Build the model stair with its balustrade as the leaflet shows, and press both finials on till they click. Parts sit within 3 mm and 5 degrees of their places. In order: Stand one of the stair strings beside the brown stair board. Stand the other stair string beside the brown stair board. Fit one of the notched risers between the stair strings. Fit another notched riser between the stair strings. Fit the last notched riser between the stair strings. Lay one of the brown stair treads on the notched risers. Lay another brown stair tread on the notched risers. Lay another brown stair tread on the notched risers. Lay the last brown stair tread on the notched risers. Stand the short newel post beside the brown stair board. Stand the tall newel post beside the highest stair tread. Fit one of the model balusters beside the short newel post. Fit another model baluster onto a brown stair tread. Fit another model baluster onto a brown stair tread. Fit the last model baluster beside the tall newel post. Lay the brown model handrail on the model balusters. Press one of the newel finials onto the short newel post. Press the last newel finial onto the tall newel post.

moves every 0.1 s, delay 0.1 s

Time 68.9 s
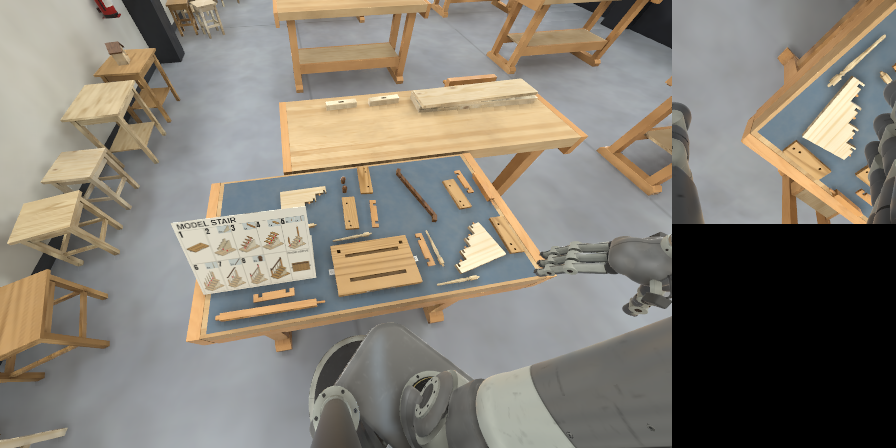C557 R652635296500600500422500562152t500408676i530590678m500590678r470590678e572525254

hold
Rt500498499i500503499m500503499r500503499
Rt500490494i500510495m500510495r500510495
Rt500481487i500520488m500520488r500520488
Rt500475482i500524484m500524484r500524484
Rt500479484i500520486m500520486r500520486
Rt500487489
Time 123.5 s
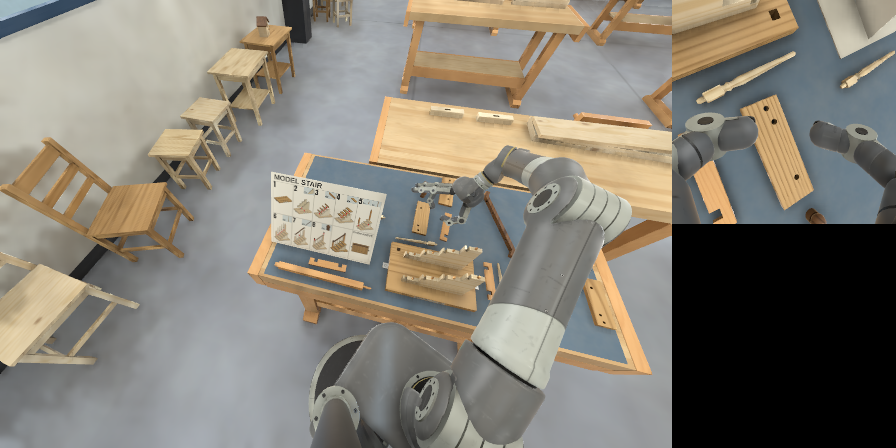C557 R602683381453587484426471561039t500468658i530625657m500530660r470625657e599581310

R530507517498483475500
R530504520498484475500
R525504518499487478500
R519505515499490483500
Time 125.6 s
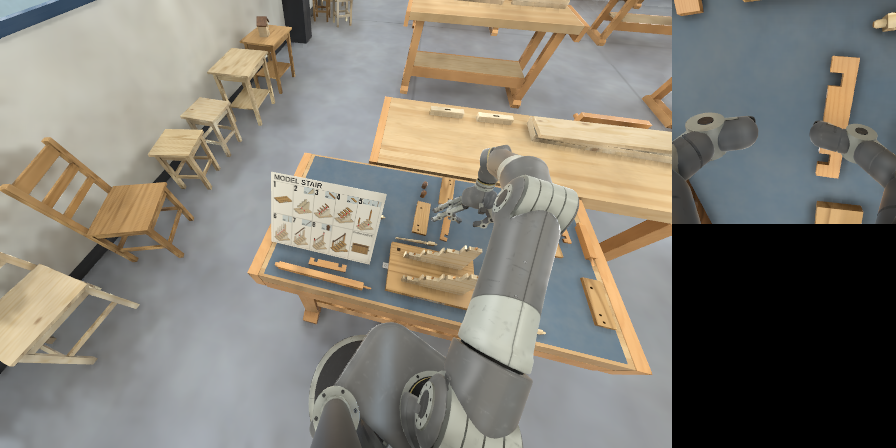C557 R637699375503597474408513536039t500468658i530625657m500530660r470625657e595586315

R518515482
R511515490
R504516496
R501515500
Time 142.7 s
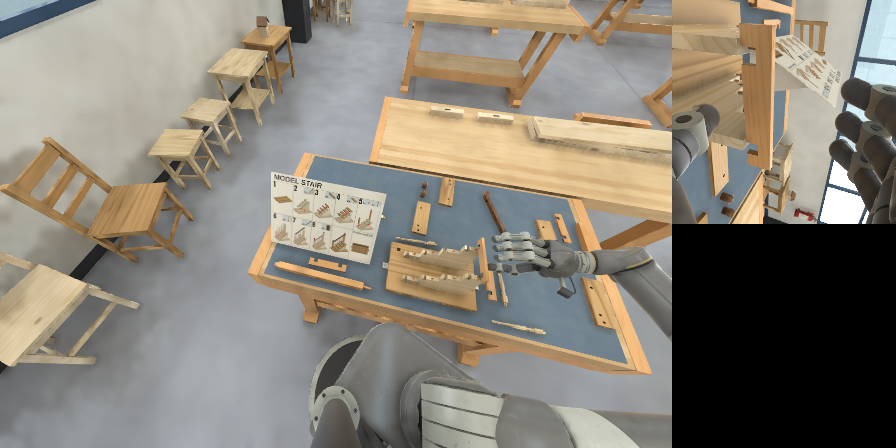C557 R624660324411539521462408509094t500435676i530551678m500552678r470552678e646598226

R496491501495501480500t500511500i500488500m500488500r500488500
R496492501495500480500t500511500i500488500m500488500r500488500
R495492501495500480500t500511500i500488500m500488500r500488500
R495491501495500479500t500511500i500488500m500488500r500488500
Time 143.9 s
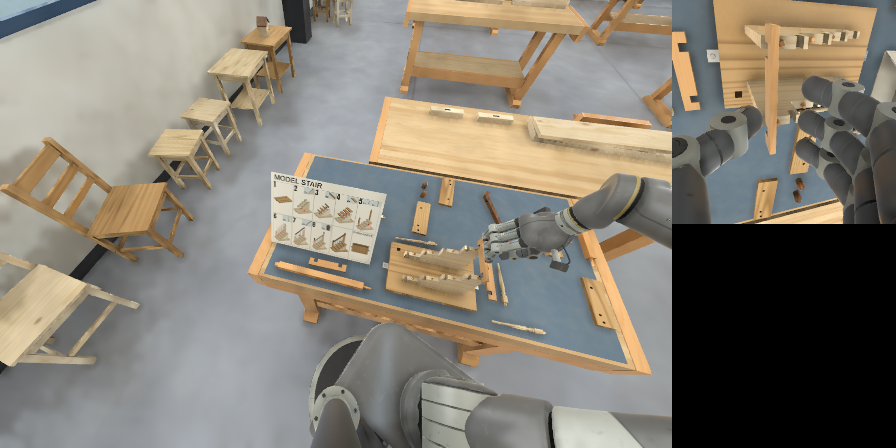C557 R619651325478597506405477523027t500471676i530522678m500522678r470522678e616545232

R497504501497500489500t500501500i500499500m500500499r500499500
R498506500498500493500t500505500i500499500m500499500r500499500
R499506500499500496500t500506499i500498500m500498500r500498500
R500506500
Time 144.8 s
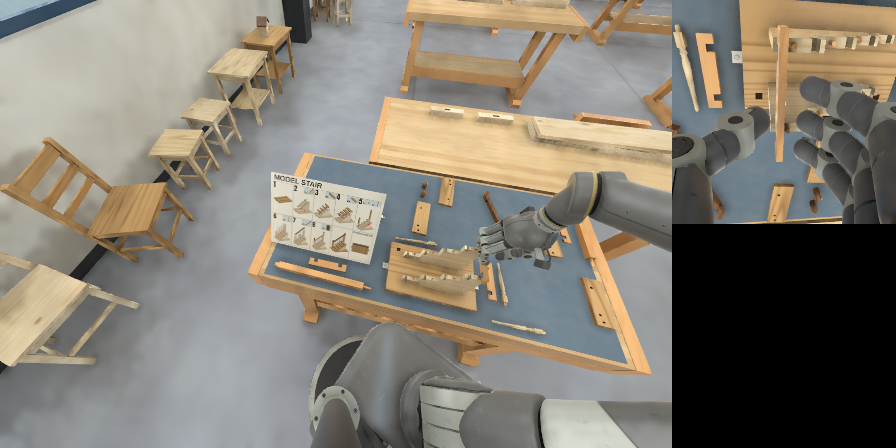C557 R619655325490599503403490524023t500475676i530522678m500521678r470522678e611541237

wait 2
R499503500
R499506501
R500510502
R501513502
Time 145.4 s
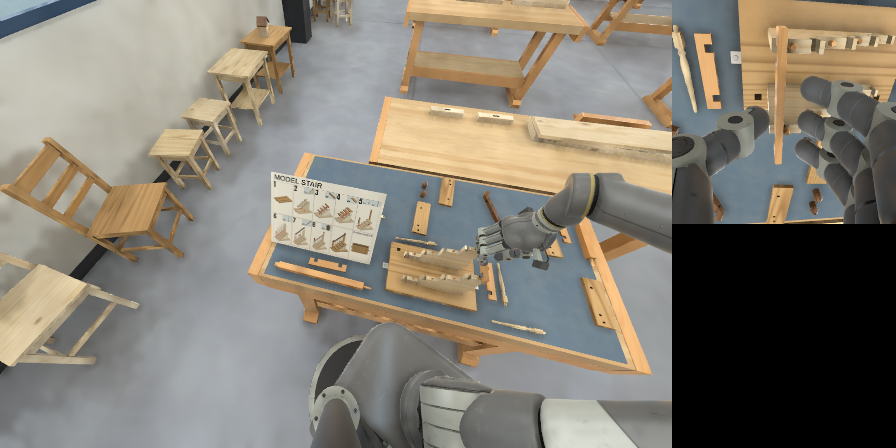C557 R618657325490599503403490524023t500475676i530522678m500522678r470522678e612542238

R500514501500499499500
R500512500
R500511500500500500500
R500511500
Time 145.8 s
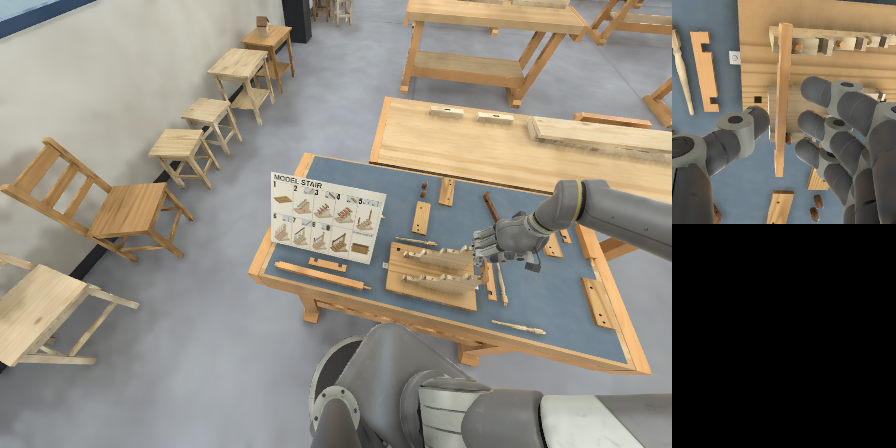C557 R618663326491600502403491523023t500475676i530522678m500522678r470522678e615544240

R500508500
R500505499
hold
R500501500
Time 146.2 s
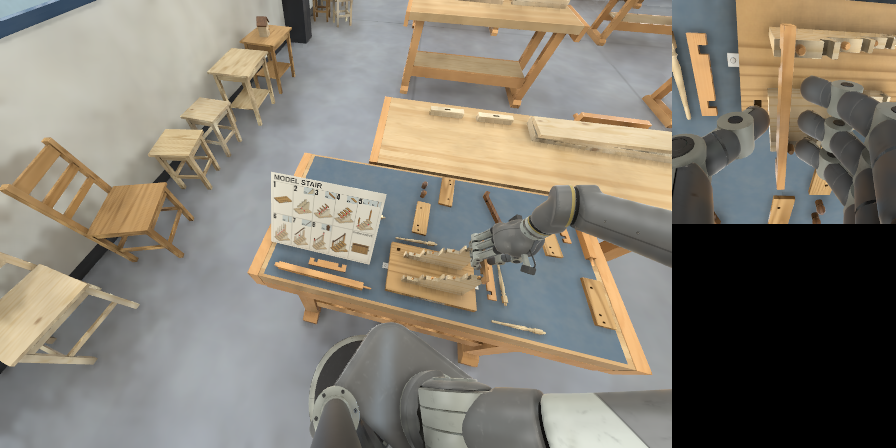C557 R618666326491600502403490523023t500475676i530522678m500522678r470522678e616545241

Rt500504500i500497500m500496500r500497500
Rt500505500i500496500r500496500
Ri500496500m500496500
Rt500505500i500496500m500496500r500496500
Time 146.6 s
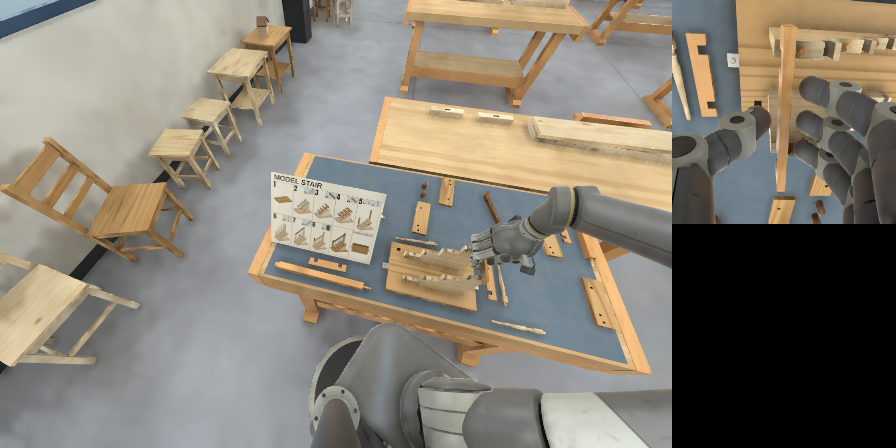C557 R618666326491600502403490523017t500479676i530519678m500519678r470520678e616545241

Rt500505500i500496500m500496500r500496500
Rt500505500i500496500m500496500r500496500
Rt500505500i500496500m500496500r500496500
Rt500505500i500496500m500496500r500496500
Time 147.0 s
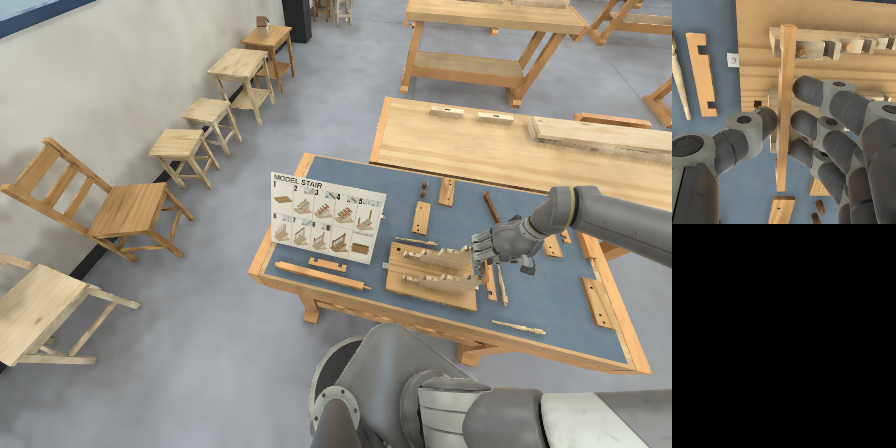C557 R618666326491600502403490523008t500484676i530515678m500515678r470515678e616545241

Rt500500501i500496500m500495500r500496500
Rt500501499i500500499m500499500r500501500
Rt500512495i500495498m500495498r500496498
Rt500523489i500491496m500491496r500491496
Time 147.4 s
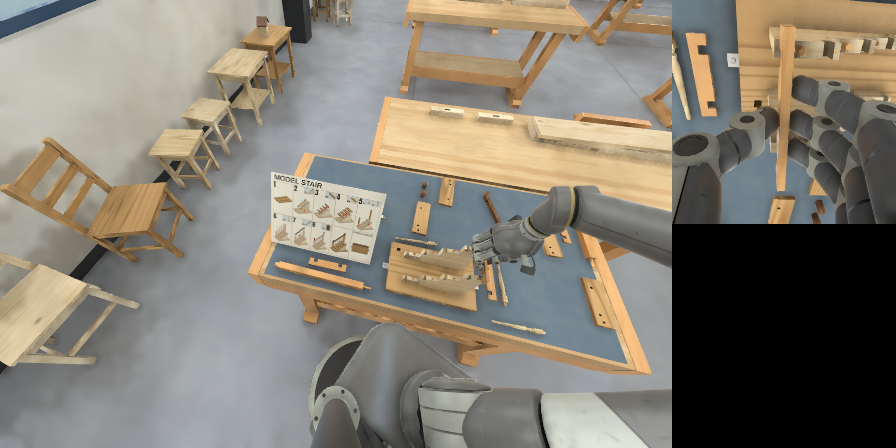C557 R618666326491600502403490523005t500484676i530513678m500513678r470514678e616545241

Rt500529484i500486494m500486493r500485494
Rt500527485
Ri500485494m500484493r500485494
hold
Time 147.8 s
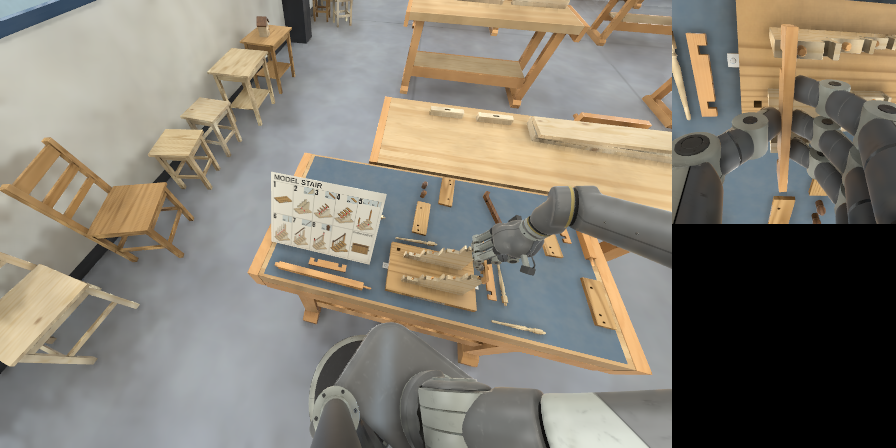C557 R618666326491600502403490523002t500487675i530512677m500512678r470513677e616545241

hold
R500497500
R499494500
R495491501
R490490502
R482490503
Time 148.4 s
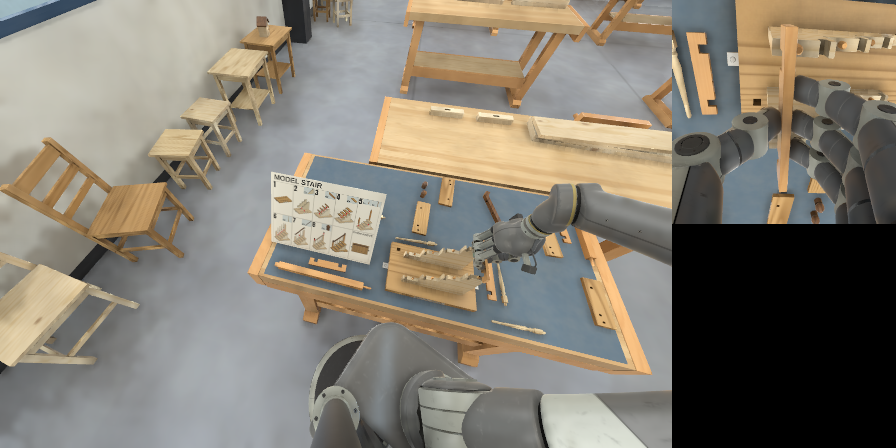C557 R617663326491600502403490523002t500487675i530512677m500512678r470513677e614543240

R475491505
R465494508
R457497509e491494511
R455501510e492496514
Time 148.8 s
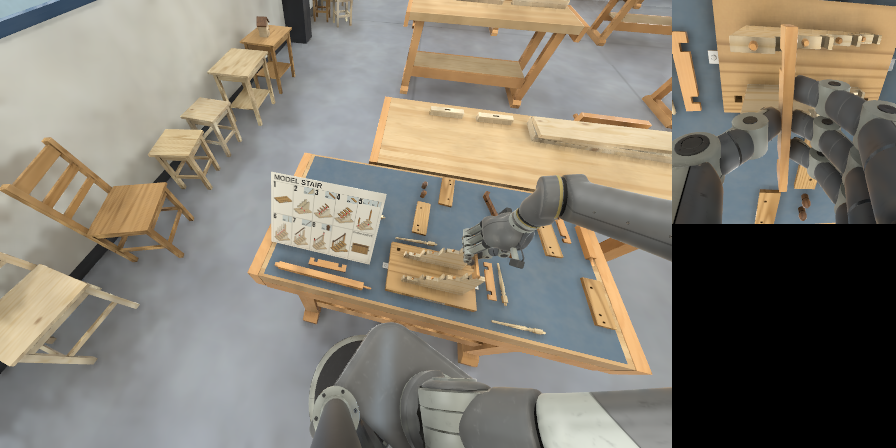C557 R604660329491600502403491523002t500487675i530512677m500512678r470513677e609540244

R456505509e492497517
R460512508500501501500e495500519
R465519507e499505522
R472529506e504510526
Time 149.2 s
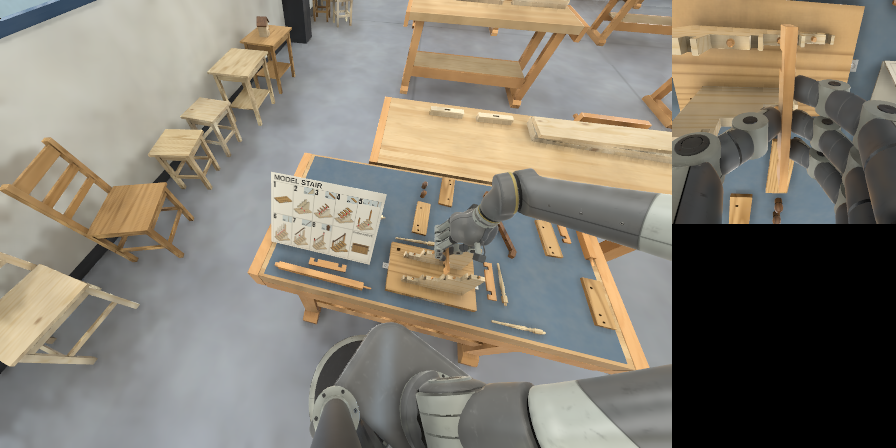C557 R585664333491600502403491524002t500487675i530512677m500512678r470513677e607540253

R477536505e506513530
R478541505e506516534
R480542504e504518534
R484538503e502517530
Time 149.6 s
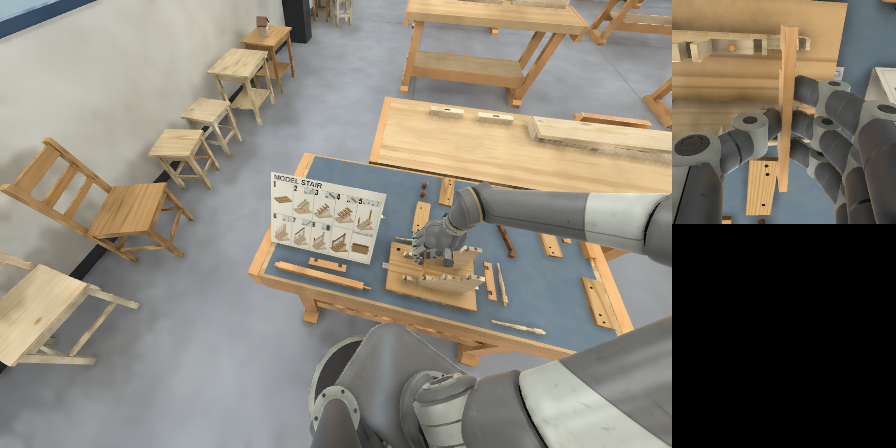C557 R574681335490600502403490524002t500487675i530512677m500512678r470513677e609547268

R488531502501501500500e501514526
R492525501e500511520
R495520500e500510515
R498512500
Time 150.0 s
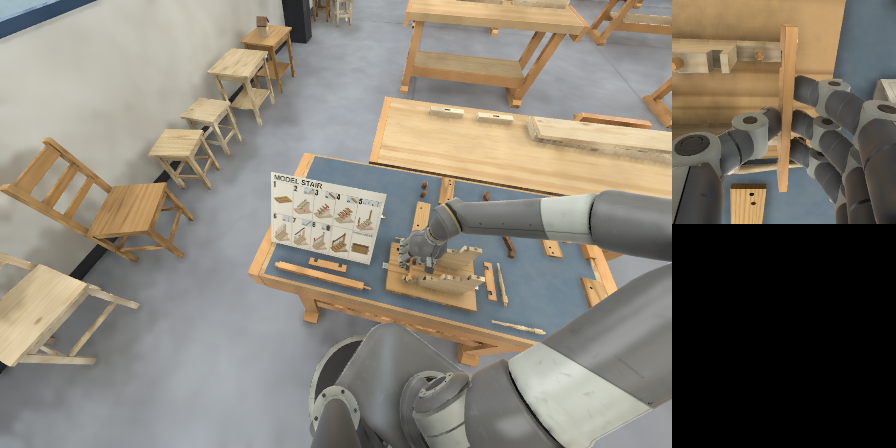C557 R570694336490599502404490525002t500487675i530512677m500512678r470513677e609553277

R500506500
hold
hold
R500500500
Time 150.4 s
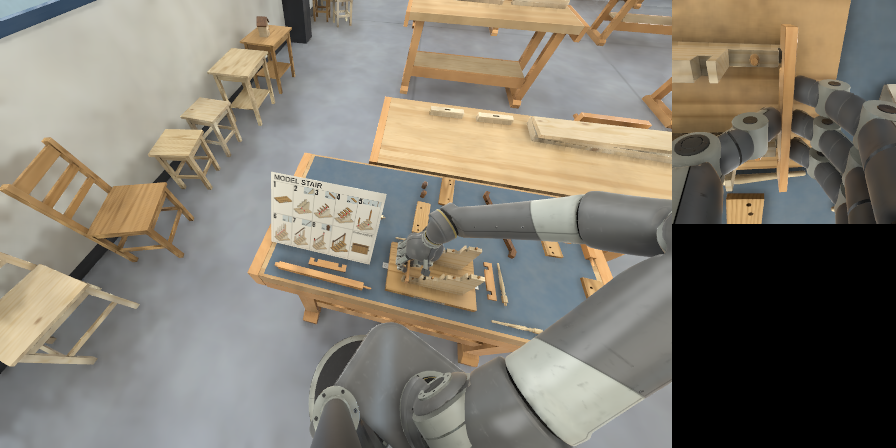C557 R569697336490599502404490525002t500487675i530512677m500512678r470513677e609553278

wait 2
R501501500
R502502501
R501505501
R500508500
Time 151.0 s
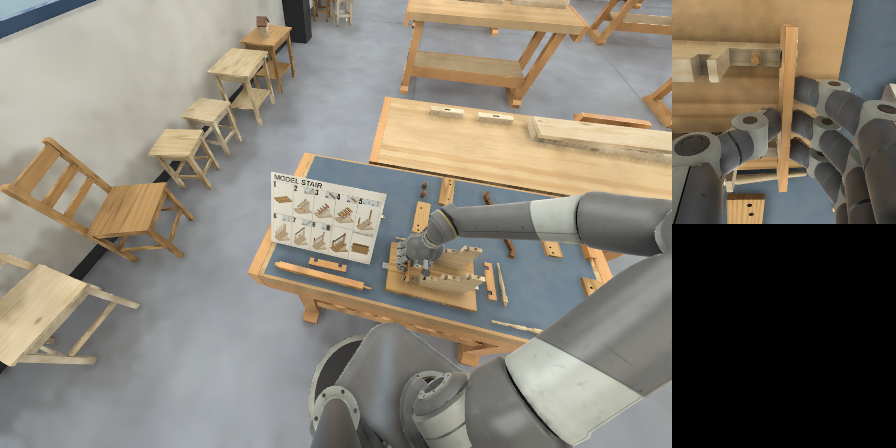C557 R570698336490599502404490525002t500487675i530512677m500512678r470513677e609554279

R500509500
R500508500
R500506499
R500504499
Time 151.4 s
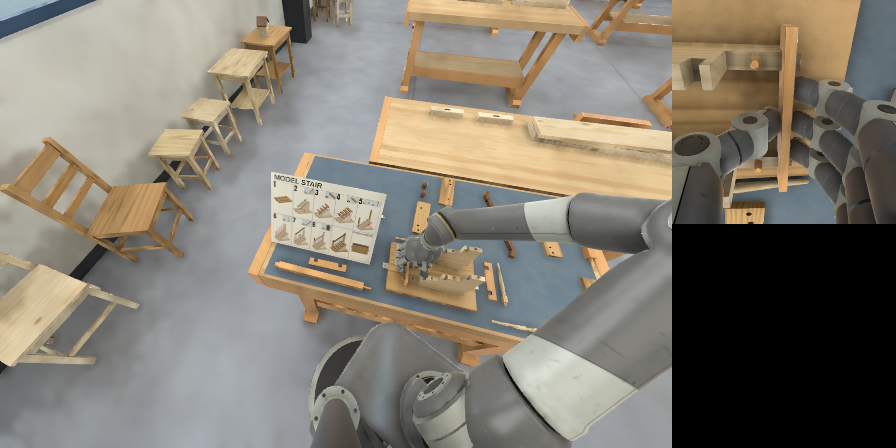C557 R570702336490599502404490525002t500488675i530512677m500512678r470513677e610556281

R500503500
R501504500
hold
hold
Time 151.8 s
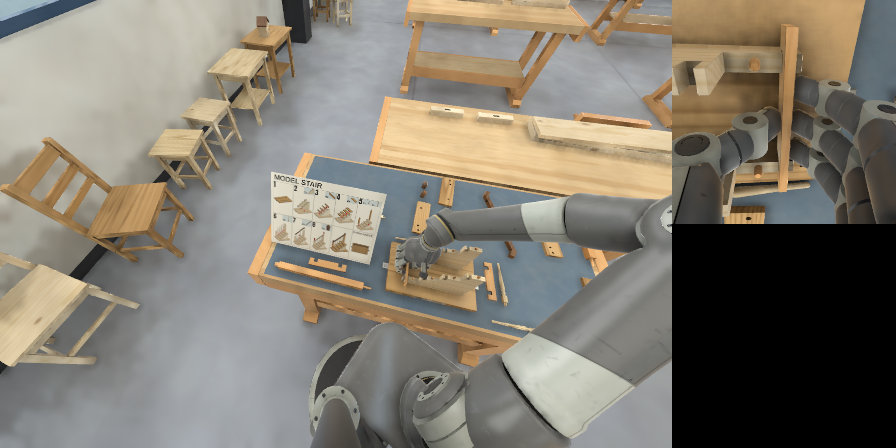C557 R570703336490599502404490525002t500488675i530512677m500512678r470513677e610557282

hold
R500502500
R500503500500501501500
R500504499
R500504499
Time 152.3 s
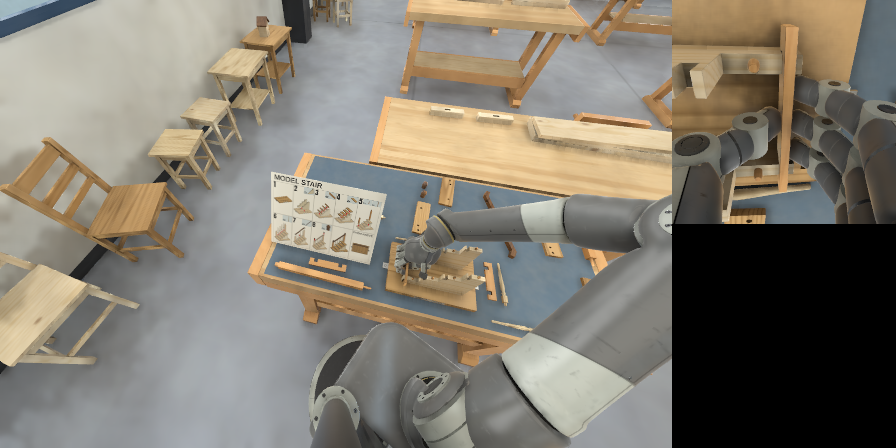C557 R570704336489599503404489526002t500488675i530512677m500512678r470513677e610558283

R499504499
R499503500
hold
R500501500
hold
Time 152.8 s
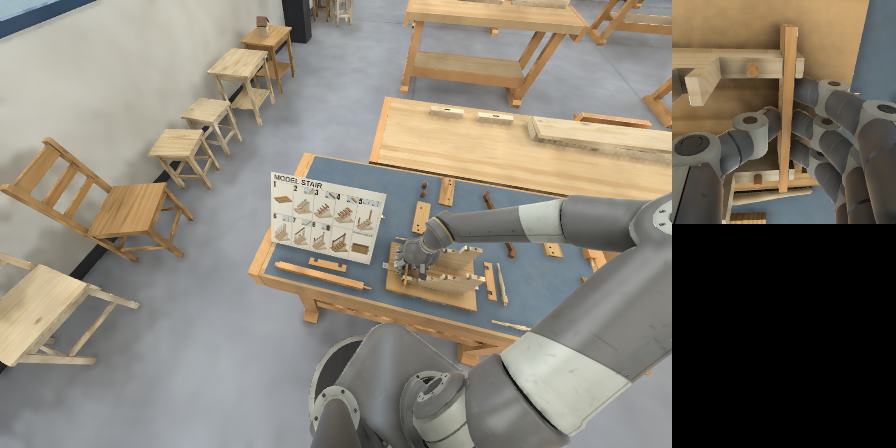C557 R570705336489599503404489526002t500487675i530512677m500512678r470513677e610558284

hold
R500500500
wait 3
Rt500516493i500491497m500490496r500490496
Rt500503499i500498500m500498500r500498500
Rt500499500i500501500m500501500r500501500
Rt500498500i500502500m500503500r500503500
Rt500497499i500504499m500504499r500504499
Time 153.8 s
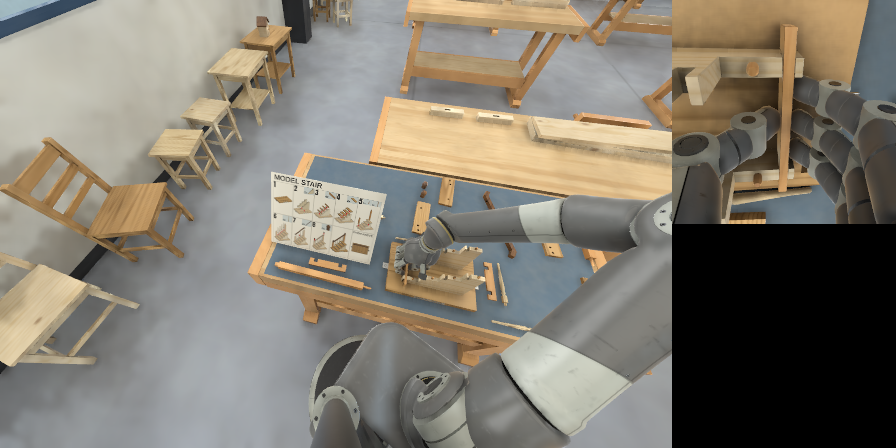C557 R570705336489599503404489526006t500485676i530514678m500514678r470515678e610558284

Rt500493500i500506500m500506500r500506500
Rt500491500i500508500m500507500r500507500
Rr500505500
Ri500503500r500502500
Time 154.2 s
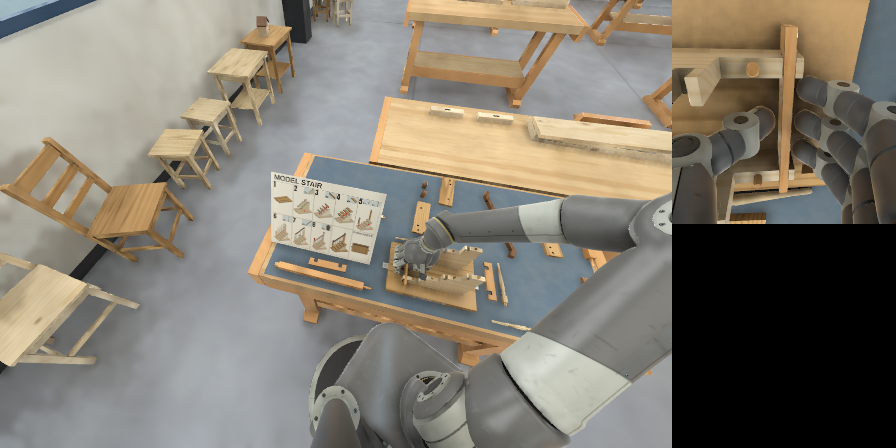C557 R570705336489599503404489526020t500478676i530521678m500521678r470521678e610558284

hold
hold
hold
R500496500
R500490500
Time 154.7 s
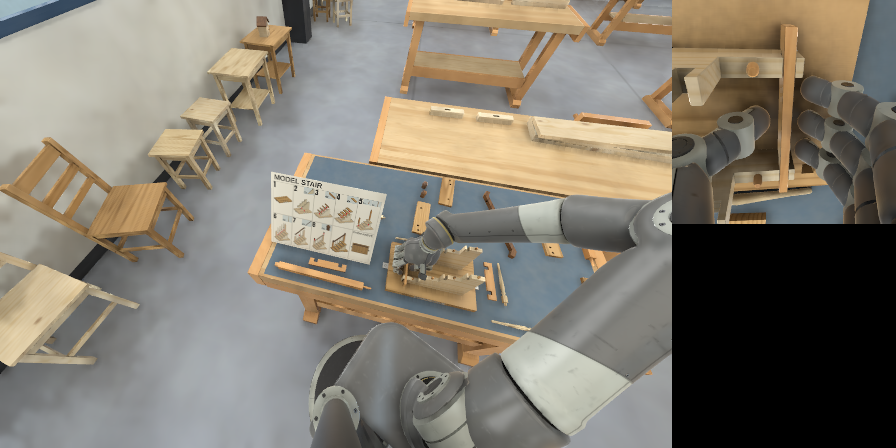C557 R570705336489599503404489526023t500476676i530522678m500522678r470522678e610558283

R500479499
R500471499
R500468500
R500470500
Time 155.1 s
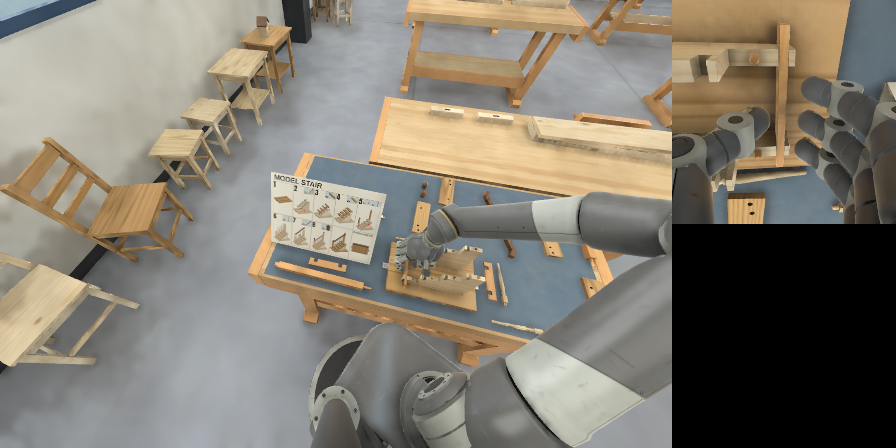C557 R570693336490599503404489526023t500476676i530522678m500522678r470522678e609551276

R500477500
R500484500
R500492500
hold
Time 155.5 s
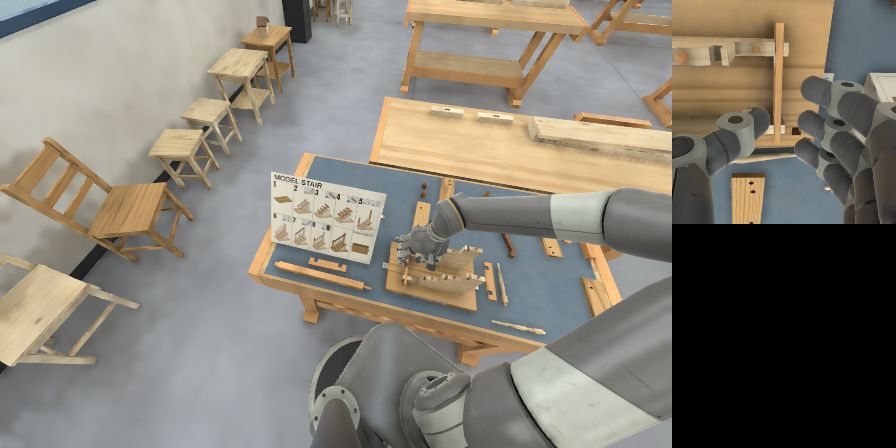C557 R570685336490599503404489526023t500476676i530522678m500522678r470522678e607547271

hold
Ri500501501r500501501
Rt500490504i500516505m500510503r500516505
Rt500471507i500550505m500532506r500550505
Rt500445504i500582491m500551504r500582491
